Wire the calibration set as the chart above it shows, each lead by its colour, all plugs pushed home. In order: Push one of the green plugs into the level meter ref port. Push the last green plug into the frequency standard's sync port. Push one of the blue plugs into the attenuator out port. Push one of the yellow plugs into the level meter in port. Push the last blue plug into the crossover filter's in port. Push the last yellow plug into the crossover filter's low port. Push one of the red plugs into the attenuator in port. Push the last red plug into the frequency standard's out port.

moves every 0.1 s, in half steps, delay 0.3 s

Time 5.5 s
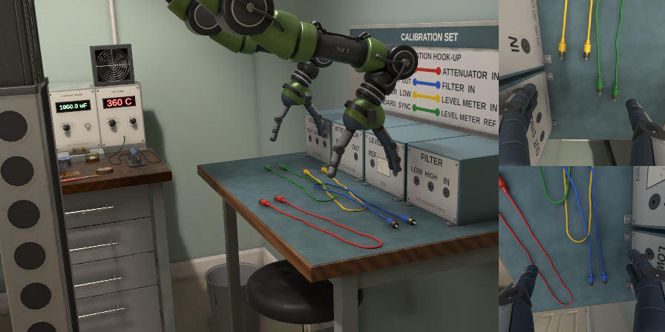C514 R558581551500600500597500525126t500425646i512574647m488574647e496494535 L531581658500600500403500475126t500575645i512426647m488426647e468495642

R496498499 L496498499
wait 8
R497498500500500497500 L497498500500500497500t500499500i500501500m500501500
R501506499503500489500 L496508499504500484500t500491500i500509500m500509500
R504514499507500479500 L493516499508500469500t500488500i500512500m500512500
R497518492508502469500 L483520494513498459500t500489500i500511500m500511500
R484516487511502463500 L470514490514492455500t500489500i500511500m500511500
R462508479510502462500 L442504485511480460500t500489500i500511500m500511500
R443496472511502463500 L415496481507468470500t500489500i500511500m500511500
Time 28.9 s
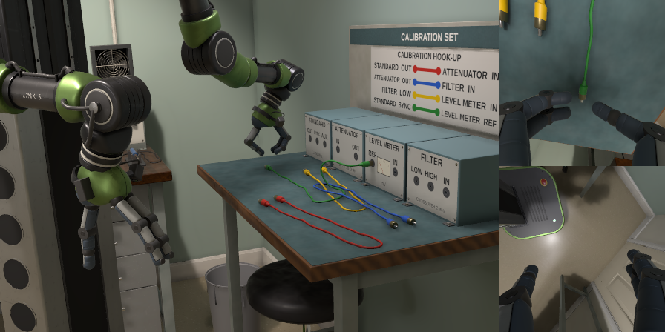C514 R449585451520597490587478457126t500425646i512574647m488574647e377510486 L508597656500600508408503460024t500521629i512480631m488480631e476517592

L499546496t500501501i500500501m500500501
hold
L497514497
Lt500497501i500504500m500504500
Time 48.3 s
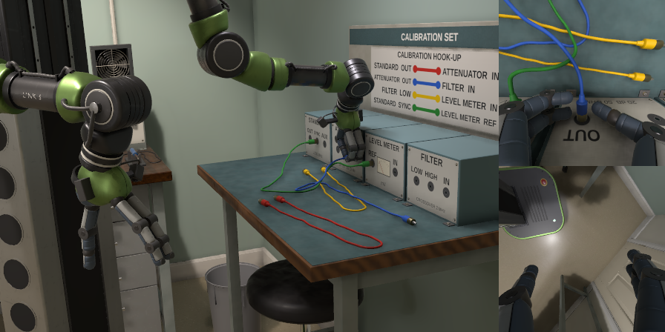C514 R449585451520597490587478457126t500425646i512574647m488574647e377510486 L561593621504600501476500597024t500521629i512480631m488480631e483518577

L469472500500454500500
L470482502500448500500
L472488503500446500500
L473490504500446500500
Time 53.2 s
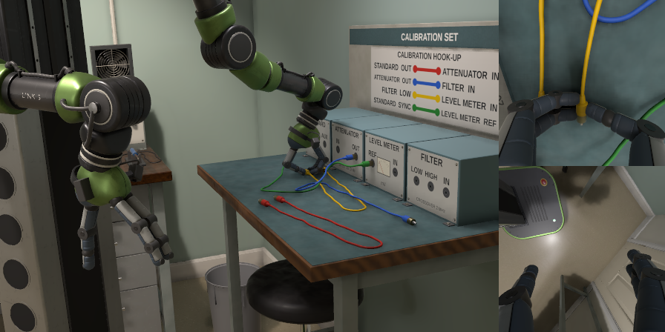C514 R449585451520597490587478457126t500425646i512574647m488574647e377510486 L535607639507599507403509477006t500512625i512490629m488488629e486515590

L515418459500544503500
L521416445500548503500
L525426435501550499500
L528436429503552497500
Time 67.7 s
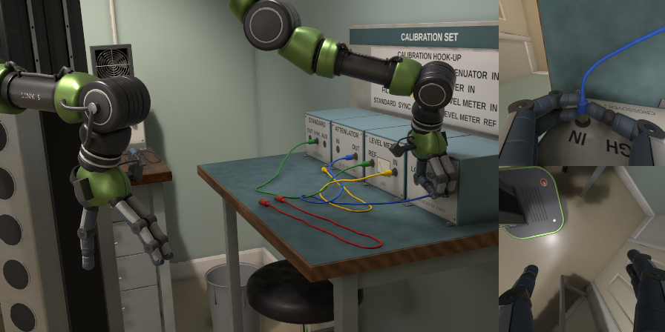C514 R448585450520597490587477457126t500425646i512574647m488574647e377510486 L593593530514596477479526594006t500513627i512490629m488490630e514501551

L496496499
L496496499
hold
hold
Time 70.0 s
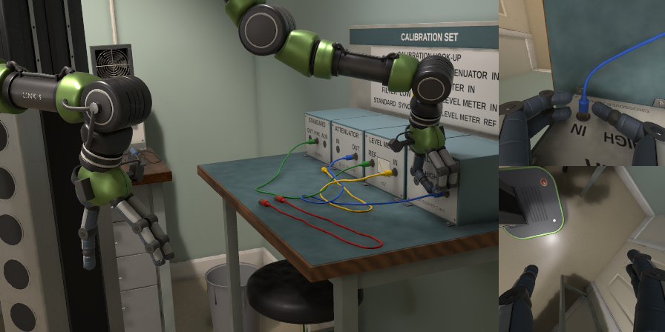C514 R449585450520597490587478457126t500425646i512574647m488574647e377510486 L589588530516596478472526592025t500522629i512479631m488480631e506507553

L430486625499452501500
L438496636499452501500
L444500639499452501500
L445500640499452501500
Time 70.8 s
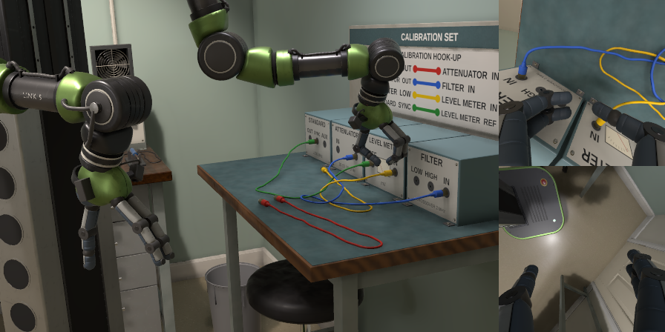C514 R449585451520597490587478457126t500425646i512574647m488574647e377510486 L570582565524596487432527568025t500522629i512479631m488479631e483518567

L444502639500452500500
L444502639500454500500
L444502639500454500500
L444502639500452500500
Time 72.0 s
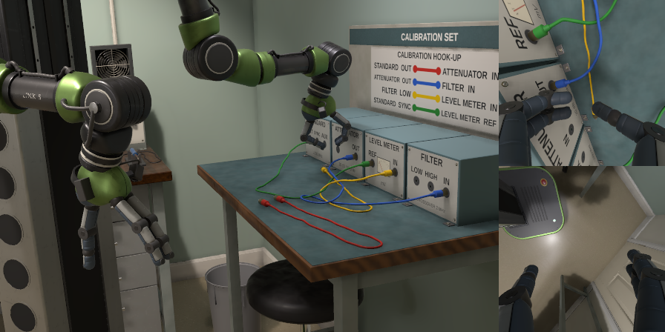C514 R449585451520597490587478457126t500425646i512574647m488574647e377510486 L549586629527596505404527503025t500522629i512479631m488479631e477519580

L485532544500478500500
hold
hold
hold
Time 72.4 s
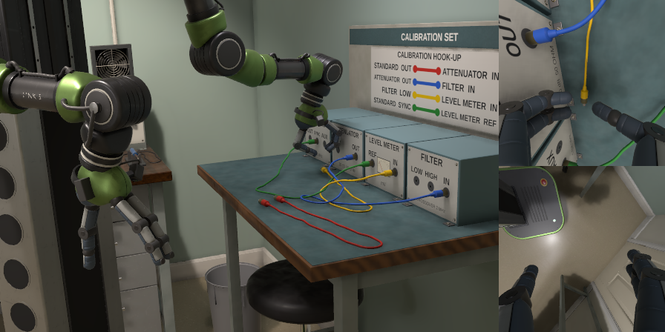C514 R449585451520597490587478457126t500425646i512574647m488574647e377510486 L545593641526596510405527485025t500522629i512479631m488479631e481517586

hold
hold
L506522500501500499500i500501500m500501499
L513544501t500495498i500504499m500504498
L516560501t500497500i500503500m500504500
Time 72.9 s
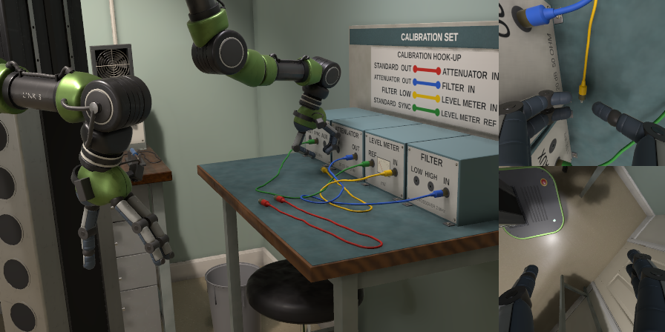C514 R449585451520597490587478457126t500425646i512574647m488574647e377510486 L545594642526596510405527483025t500522629i512479631m488479631e481517587

L511560500501500499500t500496498i500503499m500503499
L508552500t500491495i500508496m500507497
L506544500t500486492i500511495m500510495
L504532501t500490495i500509497m500507497
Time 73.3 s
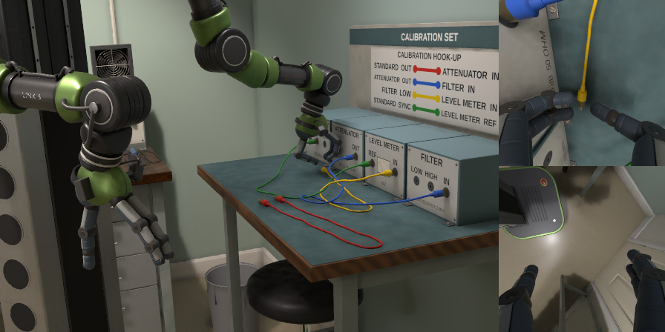C514 R449585451520597490587478457126t500425646i512574647m488574647e377510486 L546602642527596511406528483018t500519628i512482630m488484630e484516588

Lt500505505i500497503m500495504
Lt500508507i500496504m500497507
Lm500498507
Li500497502
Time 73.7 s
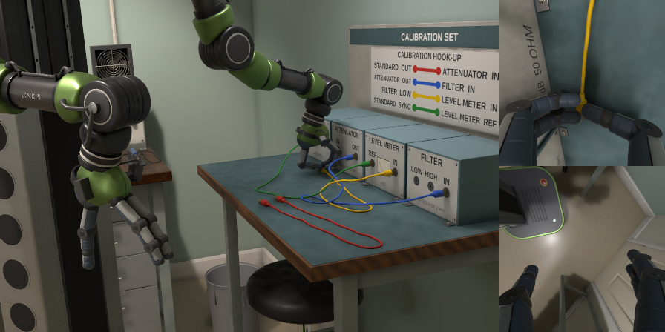C514 R449585450520597490587478457126t500425646i512574647m488574647e377510486 L547606642528595512406529483001t500509623i512490627m488493624e486515590

Li500499501m500498507
Lm500498507
hold
Lm500498507
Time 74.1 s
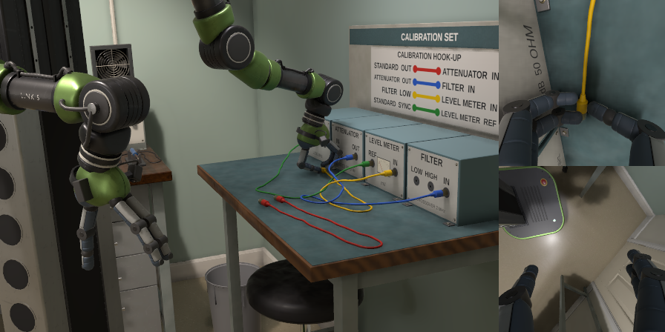C514 R448585450520597490587478457126t500425646i512574647m488574647e377510486 L547606642527595512406529483008t500516629i512486630m488495623e486515590

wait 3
Lt500497499i500503499m500495506
Lt500491495i500507496m500499504
Lt500485491i500511494m500503502
Lt500488492
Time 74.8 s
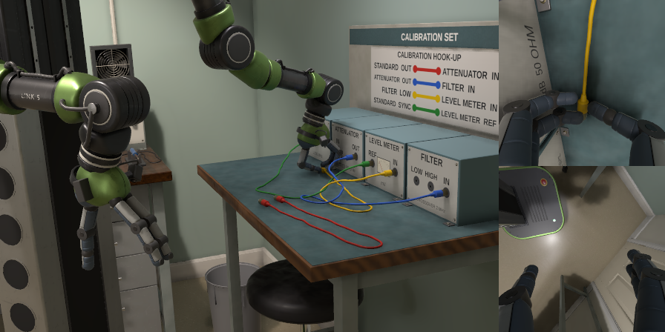C514 R448585450520597490587477457126t500425646i512574647m488574647e377510486 L547606642527595512406529483008t500516629i512486631m488495624e486515590

Lt500493496i500507497m500503503
hold
Lt500493496
Lt500492496i500508496m500503503
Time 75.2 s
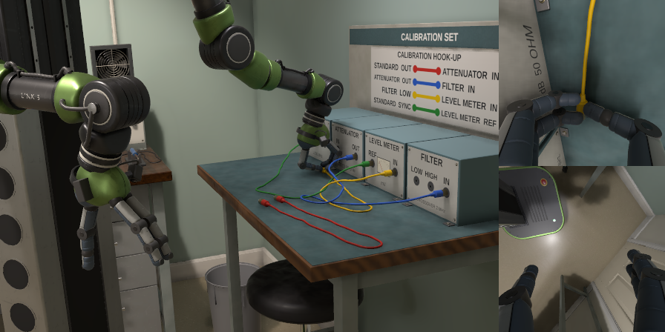C514 R449585450520597490587478457126t500425646i512574647m488574647e377510486 L547606642527595512406529483001t500510626i512490629m488495623e486515590

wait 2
L490510496t500491495i500510495m500503503
L482508493
L473506490t500490494i500511494m500504503
L467504487t500490494i500513493m500504502
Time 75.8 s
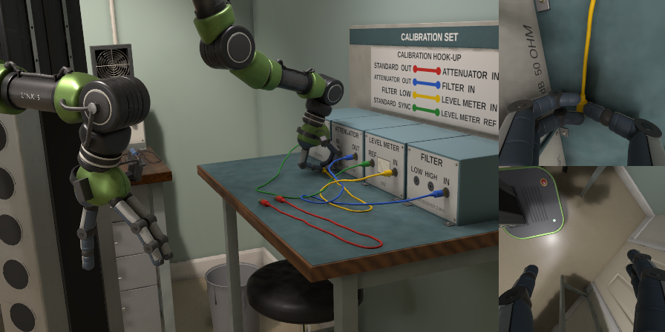C514 R449585450520597490587478457126t500425646i512574647m488574647e377510486 L547606642527596512406529483000t500510626i512490629m488497623e486515590

L467494487499500504500t500490494i500514492
L476480490497500508500t500493496i500512494
L487464496497500517500t500499500i500503499m500501499
L500456500494498523500t500509503i500488504m500491501
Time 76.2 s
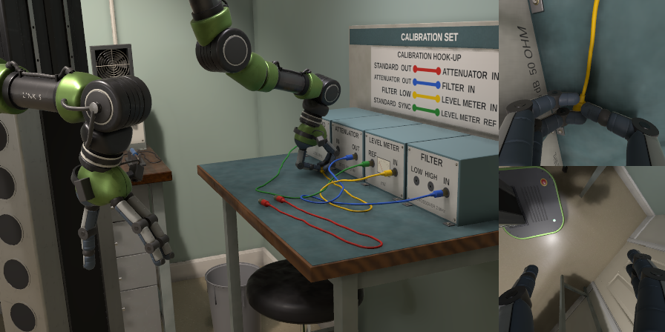C514 R449585451520597490587478457126t500425646i512574647m488574647e377510486 L544606641527596512406529483000t500506625i512490629m488499625e482516587

L504460501494498523500t500515503i500483504m500488502
L504472501496498518500t500514503i500485503m500487504
Lt500510502m500487504
Lt500505502m500490504
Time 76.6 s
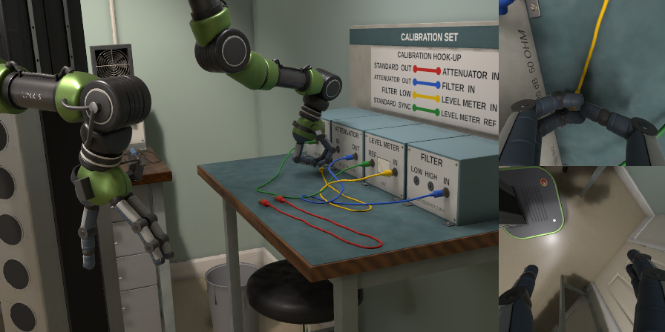C514 R449585451520597490587478457126t500425646i512574647m488574647e377510486 L543601641517598510404519482004t500512627i512488629m488493626e485515589

Lm500493502
L499496499
hold
hold
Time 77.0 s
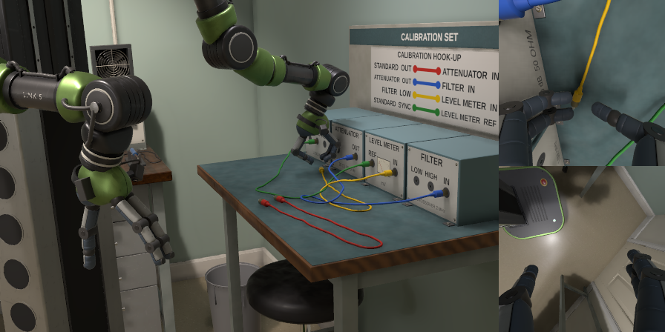C514 R449585451520597490587478457126t500425646i512574647m488574647e377510486 L543599641513599509403514481025t500522629i512479630m488480630e487514590

L500502500500508500500t500496500i500504500m500504500
L501504501500516500500t500496498i500503499m500503499
L503508503500524500500t500497500i500503500m500503500
L504508501500528500500t500496498i500503499m500503499
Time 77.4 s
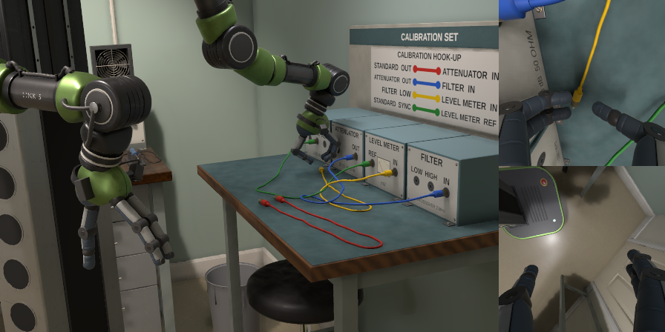C514 R449585451520597490587478457126t500425646i512574647m488574647e377510486 L543599641513599509403514482025t500521630i512479630m488480630e487514590

L506508503500530500500t500492496i500506498m500506498
L506508503500530500500t500499500i500501500m500501500
L506508503500530500500t500502502i500499501m500499501
L506510503500528500500
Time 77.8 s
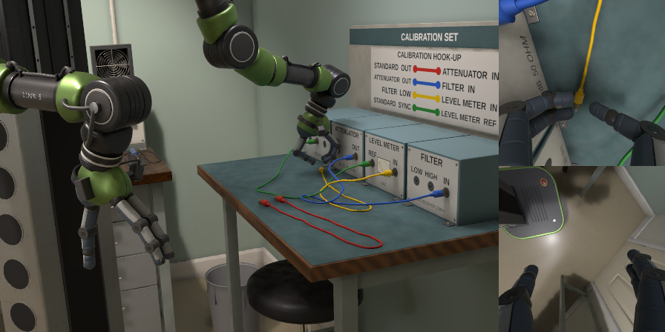C514 R449585451520597490587478457126t500425646i512574647m488574647e377510486 L544600641514599507401514495015t500516627i512484630m488484629e488514590

L506518503500526500500
L506528503500520500500
L506536503m500498501
L504538501
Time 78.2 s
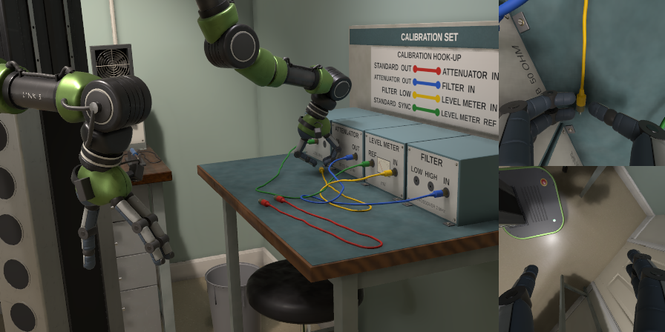C514 R449585451520597490587478457126t500425646i512574647m488574647e377510486 L545602641515599505401514510016t500517629i512483630m488484630e488514590

L504530501
Lm500498501
Lt500497501i500504500m500504500
L506512500500500500500i500505500m500505500
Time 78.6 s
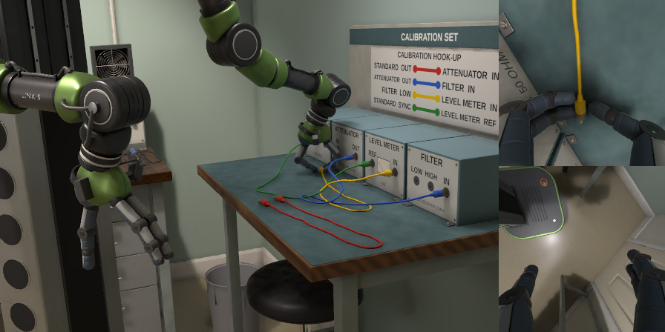C514 R449585451520597490587477457126t500425646i512574647m488574647e377510486 L545607642515599504402514515016t500517628i512483630m488484631e490513591

Lt500498502m500506499
Lt500498503i500505500m500505500
L501510499500500500500t500503503i500500501m500501500
Lt500497499i500504498m500505497
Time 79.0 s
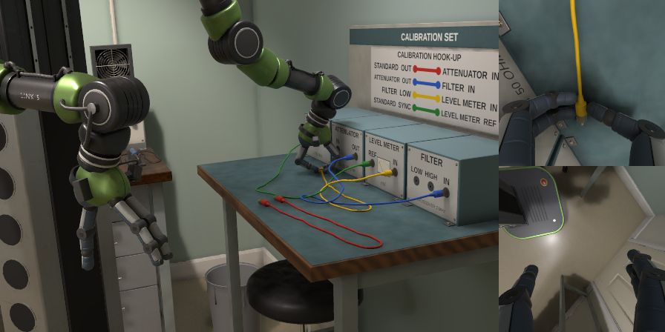C514 R448585450520597490587477457126t500425646i512574647m488574647e377510486 L545607642515599504402514516010t500514627i512487631m488487631e491512592

Lt500491495i500508495m500509494
L501510499t500487492i500512492m500513492
hold
Li500511494
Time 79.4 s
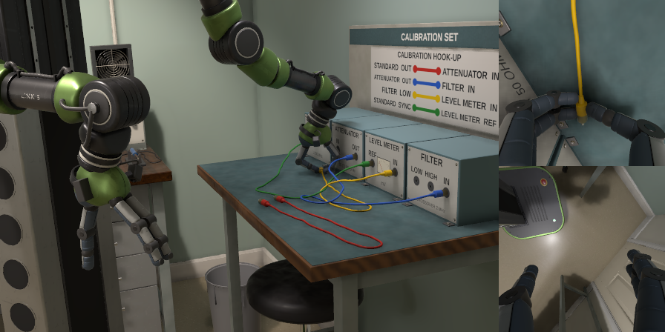C514 R449585450520597490587477457126t500425646i512574647m488574647e377510486 L545607642515599504402514516007t500513626i512488630m488488630e492512592

hold
hold
L500484500500508503500
L500460494500518503500
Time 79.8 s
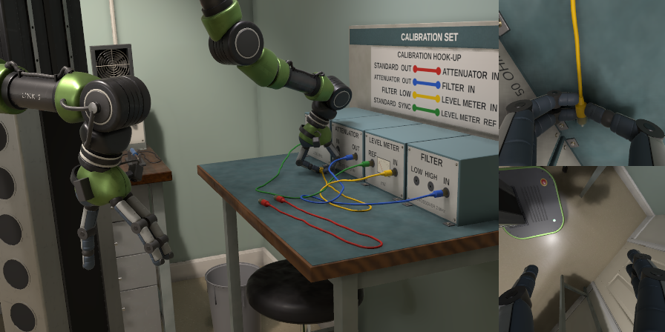C514 R449585451520597490587478457126t500425646i512574647m488574647e377510486 L545608642515599504402514516005t500511625i512489629m488488630e491512592

L497430475500530506500
L494406449501538504500
L493398417500542506500
L494402390500544506500
L509424368500546506500
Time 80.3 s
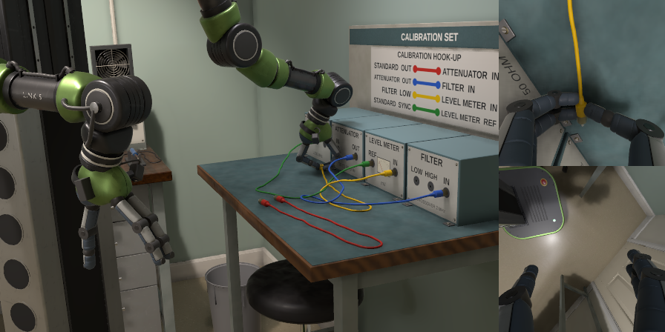C514 R449585451520597490587478457126t500425646i512574647m488574647e377510486 L546602640514599502404513525005t500511625i512489630m488488630e487515587

L525448356500546506500
L539472350501546504500
L547488347501546504500
L550496347501546504500
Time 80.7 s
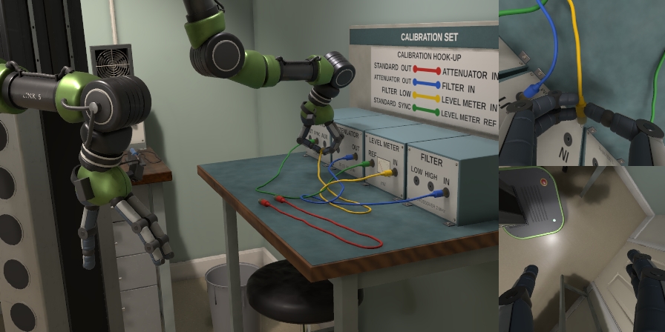C514 R449585451520597490587478457126t500425646i512574647m488574647e377510486 L546588625511599500412510547005t500511625i512489630m488488630e478519577

L552498346501544504500
L553498347501544504500
L554498346501544504500
L554498346501544504500
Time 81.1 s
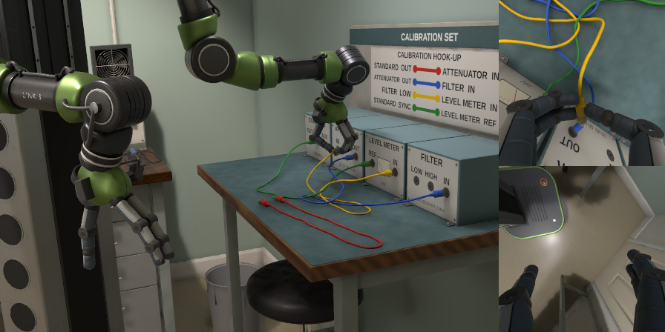C514 R449585451520597490587478457126t500425646i512574647m488574647e377510486 L552586602509600499426507567005t500511625i512489630m488488630e477520572

L554500348501544504500
L556504353503546503500
L559508364503546503500
L560520391501544501500
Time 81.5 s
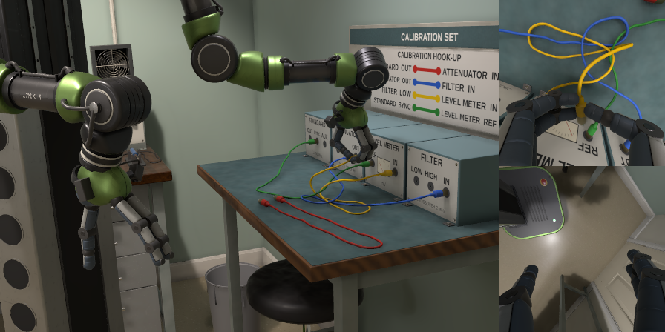C514 R449585451520597490587478457126t500425646i512574647m488574647e377510486 L561586575505600500445503584005t500511625i512489630m488488631e482518567

L562530421501542501500
L559538452501536501500
L552538473501532501500
L537528489501522501500
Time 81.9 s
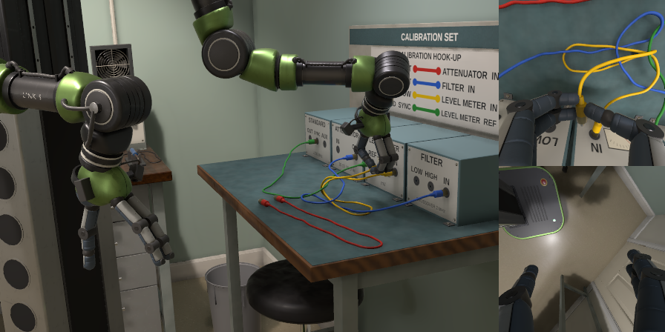C514 R449585450520597490587478457126t500425646i512574647m488574647e377510486 L570589557504600500466501594005t500511625i512489630m488488631e492515560

hold
hold
hold
hold
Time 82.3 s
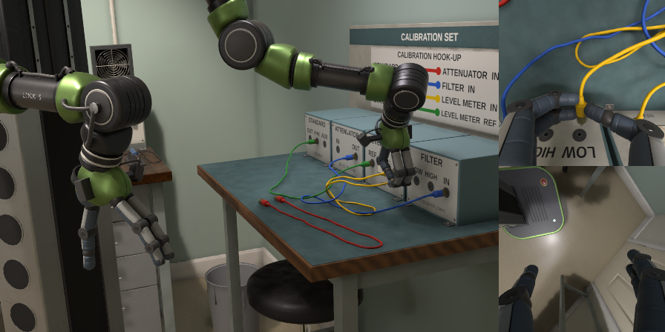C514 R449585451520597490587478457126t500425646i512574647m488574647e377510486 L577594553503600501480500598005t500511625i512489630m488488631e499511557

hold
hold
hold
L510496504500498497500
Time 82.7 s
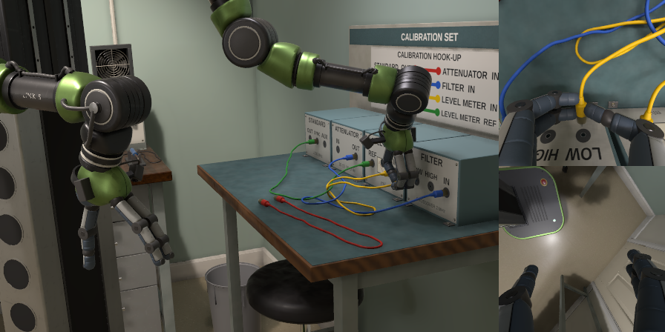C514 R449585451520597490587478457126t500425646i512574647m488574647e377510486 L577594553503600501481500598005t500511625i512489630m488488631e500511557

L520496508500496497500
L526496511
L526496511
L526498511
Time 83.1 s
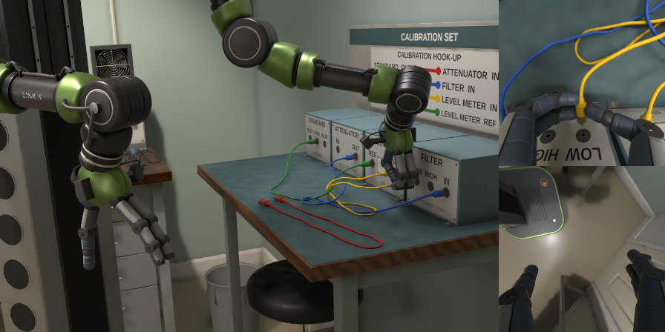C514 R449585450520597490587478457126t500425646i512574647m488574647e377510486 L578594553503600501480500598005t500511625i512489630m488488631e501511557

L527498510
L528498511
L533496513
L531496511
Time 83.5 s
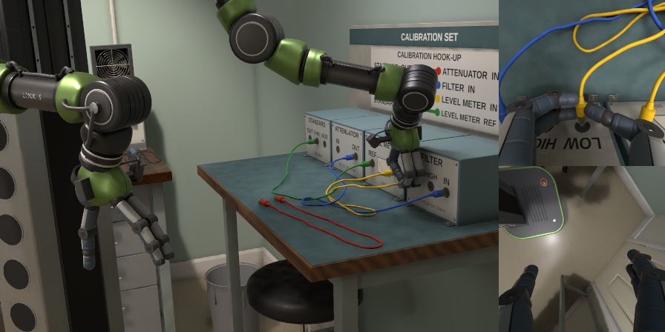C514 R449585450520597490587478457126t500425646i512574647m488574647e377510486 L582594555504600501479500598005t500511625i512489630m488488630e505508557

L523496508
L510498501
L499498499
L497498497
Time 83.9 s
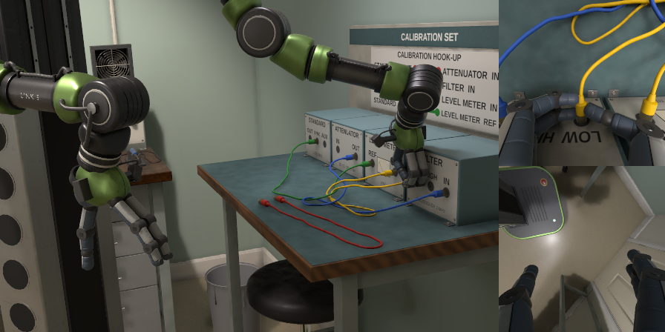C514 R448585450520597490587477457126t500425646i512574647m488574647e377510486 L584594556503600501479500598005t500511625i512489630m488488631e508506557

hold
hold
hold
hold
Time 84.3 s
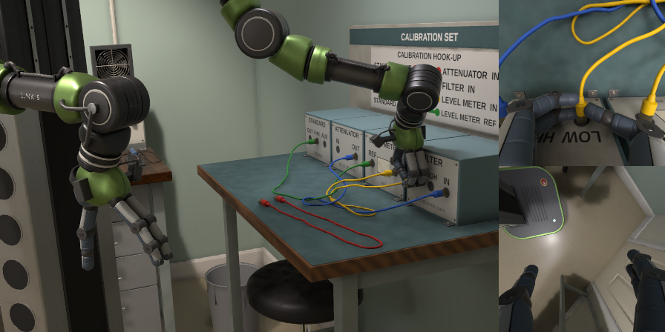C514 R449585450520597490587478457126t500425646i512574647m488574647e377510486 L583594556504600501479500598005t500511625i512489630m488488631e506508557

L500498500i500511494
Lt500494497i500506496m500508495
Lt500503502i500498499m500499498
Lt500509504i500492501m500493500
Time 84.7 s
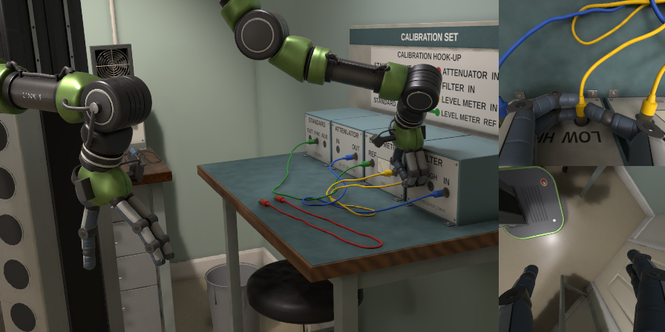C514 R449585451520597490587478457126t500425646i512574647m488574647e377510486 L583594556504600501479500598005t500511625i512489630m488488631e506508557

Lt500510505i500491501m500492500
Lt500509504m500493501
Lt500504501i500497500m500497500
Lt500501500i500499500m500499500
L494494500500498500500t500501500i500499500m500499500
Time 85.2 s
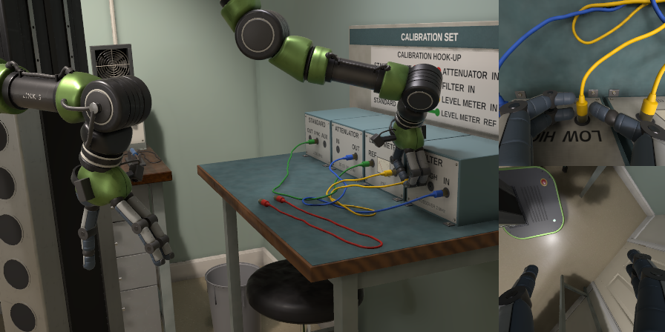C514 R449585450520597490587478457126t500425646i512574647m488574647e377510486 L584594555504600501479500598022t500520630i512481631m488481631e506507557

L484474496499490499500
L472454494499480499500
L456446493499466499500i500499500m500499500
L441450495499458499500
L431458499497454494500
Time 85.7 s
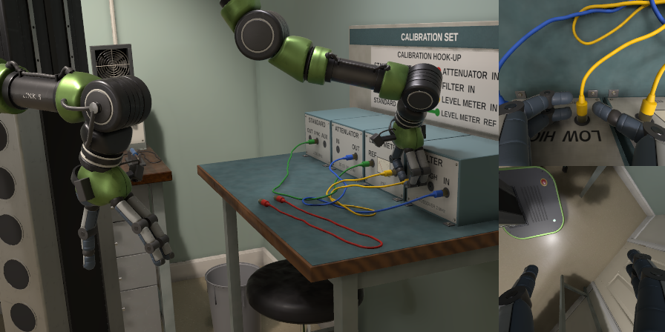C514 R449585451520597490587478457126t500425646i512574647m488574647e377510486 L583592555504600501477500597025t500522630i512480631m488480631e504509557

L426466500494454489500
L425474507490458482500
L422482513486460475500
L419490522486458472500
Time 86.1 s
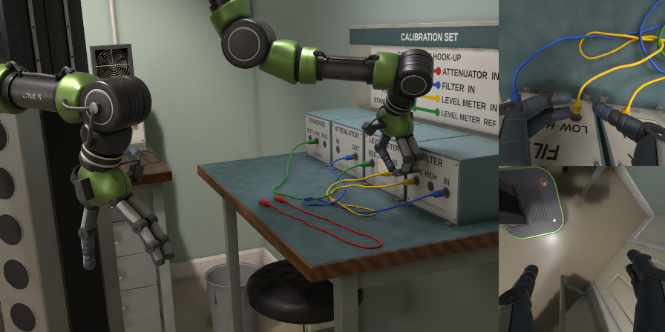C514 R449585450520597490587478457126t500425646i512574647m488574647e377510486 L575585555506600501457502590026t500522630i512479631m488479631e495514559

L421494526486456472500
L422498530487454476500
L425500530486452480500
L427502529487450484500
